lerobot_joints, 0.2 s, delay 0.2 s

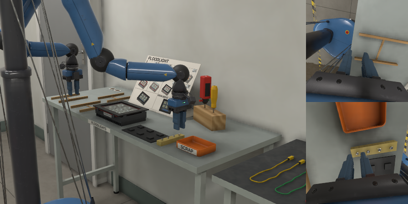R joints 25 14 73 0 -86 -130, 479 -401 60, 1 0 -100, -96 -27 -1, 21. L joints 5 -42 127 0 -85 -80, 176 224 99, 0 0 -100, 97 25 0, 28. Torso joints 816. Base. Camera -240 -1707 557, 40 88 -26, 91 -41 0
{"right_j1.pos": 25.0, "right_j2.pos": 14.1, "right_j3.pos": 72.7, "right_j4.pos": 0.3, "right_j5.pos": -86.4, "right_j6.pos": -130.5, "right_grip.pos": 22, "left_j1.pos": 5.0, "left_j2.pos": -42.4, "left_j3.pos": 127.2, "left_j4.pos": 0.1, "left_j5.pos": -84.8, "left_j6.pos": -80.2, "left_grip.pos": 30, "t1.pos": 816.1, "forward.pos": 0.0, "left.pos": 0.0, "turn_left.pos": 0.0}

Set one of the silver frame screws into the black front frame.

{"right_j1.pos": 25.0, "right_j2.pos": 14.0, "right_j3.pos": 72.9, "right_j4.pos": 0.2, "right_j5.pos": -86.5, "right_j6.pos": -130.5, "right_grip.pos": 22, "left_j1.pos": 8.3, "left_j2.pos": -43.4, "left_j3.pos": 127.5, "left_j4.pos": -0.3, "left_j5.pos": -84.0, "left_j6.pos": -83.6, "left_grip.pos": 30, "t1.pos": 816.1, "forward.pos": 0.2, "left.pos": 0.0, "turn_left.pos": 0.0}
